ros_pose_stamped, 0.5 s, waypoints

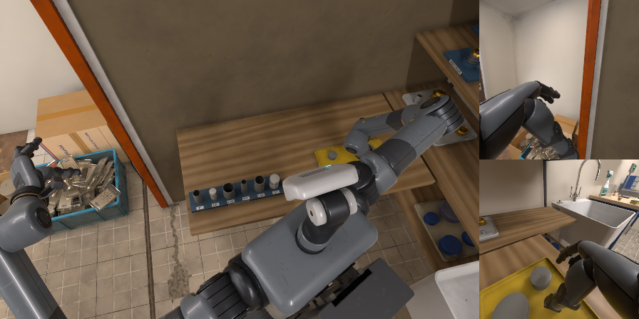R 169 -604 81, 11 -48 -87, -99 -12 -6, 45, tips 17 5 124, 27 88 125, 6 44 75, -13 40 66. L 566 372 571, 51 -53 -67, -86 -37 -36, 96, tips 17 13 122, 29 -106 123, 6 -107 125, -18 -107 121. Camera -19 228 1208, 42 -29 -86, -59 -80 -2
right_pose: {position: {x: 0.1685, y: -0.6042, z: 0.0809}, orientation: {x: 0.719, y: -0.647, z: 0.208, w: 0.145}}
right_gripper: {position: 0.0447}
right_thumb: {thumb_x: 0.0165, thumb_y: 0.0048, thumb_z: 0.1236}
right_index: {index_x: 0.0273, index_y: 0.0881, index_z: 0.1252}
right_middle: {middle_x: 0.0056, middle_y: 0.0439, middle_z: 0.0751}
right_ring: {ring_x: -0.0131, ring_y: 0.0404, ring_z: 0.0664}
left_pose: {position: {x: 0.5659, y: 0.3721, z: 0.5712}, orientation: {x: 0.725, y: -0.558, z: 0.399, w: 0.062}}
left_gripper: {position: 0.0960}
left_thumb: {thumb_x: 0.0169, thumb_y: 0.0126, thumb_z: 0.1220}
left_index: {index_x: 0.0291, index_y: -0.1060, index_z: 0.1235}
left_middle: {middle_x: 0.0056, middle_y: -0.1069, middle_z: 0.1246}
left_ring: {ring_x: -0.0180, ring_y: -0.1070, ring_z: 0.1210}

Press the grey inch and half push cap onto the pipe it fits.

right_pose: {position: {x: 0.1562, y: -0.6297, z: 0.0782}, orientation: {x: 0.704, y: -0.676, z: 0.179, w: 0.126}}
right_gripper: {position: 0.0450}
right_thumb: {thumb_x: 0.0167, thumb_y: 0.0040, thumb_z: 0.1239}
right_index: {index_x: 0.0270, index_y: 0.0884, index_z: 0.1255}
right_middle: {middle_x: 0.0056, middle_y: 0.0441, middle_z: 0.0754}
right_ring: {ring_x: -0.0131, ring_y: 0.0403, ring_z: 0.0659}
left_pose: {position: {x: 0.5661, y: 0.3722, z: 0.5711}, orientation: {x: 0.725, y: -0.558, z: 0.399, w: 0.061}}
